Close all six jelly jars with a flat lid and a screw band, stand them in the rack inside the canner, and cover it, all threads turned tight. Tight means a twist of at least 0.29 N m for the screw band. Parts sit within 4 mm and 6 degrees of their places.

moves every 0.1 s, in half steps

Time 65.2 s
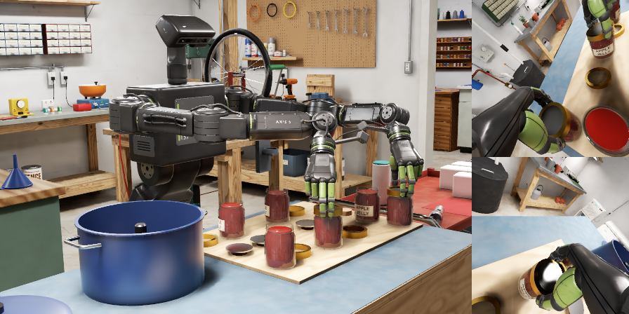C509 R554596622500600500477500403065t514507625i524587625m506587625r490540558l479540553e482545653 L612595664500600499494501600065t516494624i524414625m506414625r490459558l479460553e567550748

R494498502500518500500
Lt498489500i500506500r500499498l500499499
Rr500501499l500501499
hold
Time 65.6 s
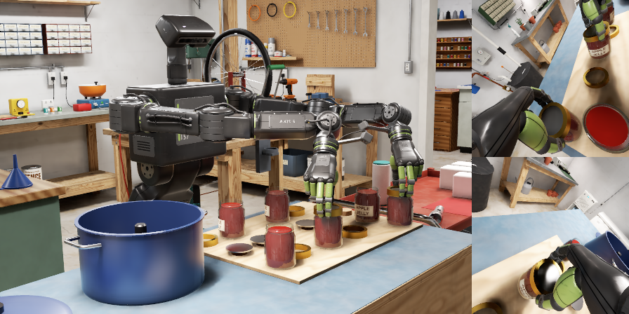C509 R554596623500600500469500405065t515507625i524587625m506586625r490541557l479541551e485545657 L612595664499600500496500600065t515494624i524414625m506414625r490458556l478459552e566550747

Lt499490500m501504500r500499500
Rr499502499 L496496502t500495500i500502500m500502500
Lt500501500i500499500m500499500r500501500
L496498502500492498500t500503500i500497500m499497500r500501500
L496498502500480498500t500505500i500495500m500495500e509496517
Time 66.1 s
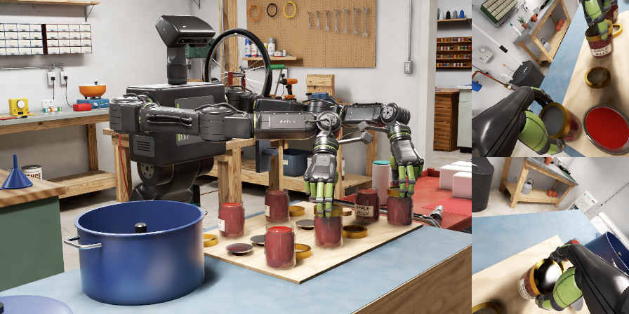C509 R554596622500600500470500405065t516507625i524587625m506586625r490543556l478542551e485545657 L612595664500600500491500600070t514496624i524412625m506412625r490458556l478459551e567550748

L496496502500460500500t501509500i499489500m500490500r500501502l500501502
L496496500500438500500t501506500i499491500m500492500r500501506l500502505
L494498500500430500500i500495500m500495500
L494496500500432500500
